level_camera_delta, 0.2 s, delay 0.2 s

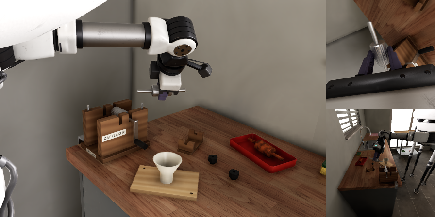R 9 276 802, -13 75 64, 8 66 -75, 32. Base. Camera 1261, 2 38 92, 100 -5 0

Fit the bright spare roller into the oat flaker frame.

R425481490515563499469 B500500500
